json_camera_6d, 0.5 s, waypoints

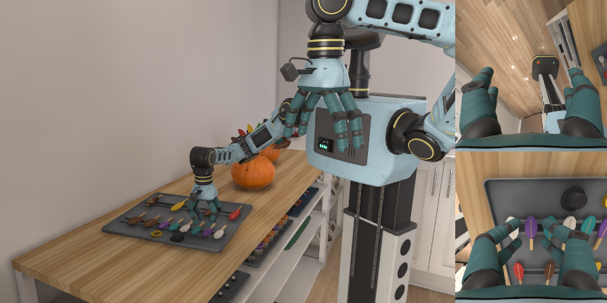R -77 231 1178, 1 97 25, -94 -8 34, 31, tips 19 -24 131, 19 24 131, -19 24 131, -19 -24 131. L 165 -28 618, 1 97 25, -53 -21 82, 112, tips 19 66 131, 19 -66 131, -19 -66 131, -19 66 131. Base. Camera 587, -1 -97 -25
{"right": {"position": [-0.077, 0.231, 1.178], "rotation": [-0.347, 0.240, -0.907, -0.938, -0.076, 0.339], "gripper": 0.031, "thumb": [0.019, -0.024, 0.131], "index": [0.019, 0.024, 0.131], "middle": [-0.019, 0.024, 0.131], "ring": [-0.019, -0.024, 0.131]}, "left": {"position": [0.165, -0.028, 0.618], "rotation": [-0.850, 0.142, -0.507, -0.527, -0.208, 0.824], "gripper": 0.112, "thumb": [0.019, 0.066, 0.131], "index": [0.019, -0.066, 0.131], "middle": [-0.019, -0.066, 0.131], "ring": [-0.019, 0.066, 0.131]}, "base": [0.000, 0.000, 0.000]}

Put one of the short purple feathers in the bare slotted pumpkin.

{"right": {"position": [-0.076, 0.279, 1.189], "rotation": [-0.346, 0.237, -0.908, -0.938, -0.081, 0.336], "gripper": 0.031, "thumb": [0.019, -0.024, 0.131], "index": [0.019, 0.024, 0.132], "middle": [-0.019, 0.024, 0.131], "ring": [-0.019, -0.024, 0.131]}, "left": {"position": [0.165, -0.028, 0.618], "rotation": [-0.850, 0.142, -0.507, -0.526, -0.209, 0.824], "gripper": 0.112, "thumb": [0.019, 0.066, 0.131], "index": [0.019, -0.066, 0.131], "middle": [-0.019, -0.066, 0.131], "ring": [-0.019, 0.066, 0.131]}, "base": [0.000, 0.000, 0.000]}
